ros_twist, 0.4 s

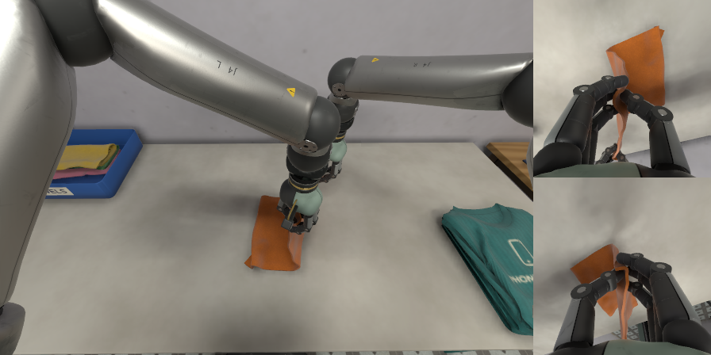R 601 -177 163, 0 1 -100, -48 -88 0, 1, tips 0 -5 143, 23 1 144, 0 14 148, -23 3 144. L 417 -75 186, -1 0 -100, 48 88 0, 0, tips 0 5 143, 23 0 144, 0 -12 148, -23 -1 144. Base. Head 0 48. Camera 135 -2 666, 67 0 -75, 0 -100 0

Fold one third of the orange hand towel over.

right_twist: {linear: {x: 0.003, y: 0.044, z: 0.152}, angular: {x: 0.01, y: -0.01, z: -0.24}}
right_gripper: {position: 0.000}
right_thumb: {thumb_x: 0.000, thumb_y: 0.003, thumb_z: -0.001}
right_index: {index_x: 0.000, index_y: -0.002, index_z: 0.000}
right_middle: {middle_x: 0.000, middle_y: 0.000, middle_z: 0.000}
right_ring: {ring_x: 0.000, ring_y: -0.003, ring_z: -0.001}
left_twist: {linear: {x: 0.020, y: 0.083, z: 0.121}, angular: {x: 0.00, y: -0.01, z: -0.22}}
left_gripper: {position: 0.000}
left_thumb: {thumb_x: 0.000, thumb_y: 0.000, thumb_z: 0.000}
left_index: {index_x: 0.000, index_y: 0.000, index_z: 0.000}
left_middle: {middle_x: 0.000, middle_y: 0.000, middle_z: 0.000}
left_ring: {ring_x: 0.000, ring_y: 0.000, ring_z: 0.000}
cmd_vel: {linear: {x: 0.000, y: 0.000}, angular: {z: 0.000}}
head: {pan: 0.00, tilt: 0.00}
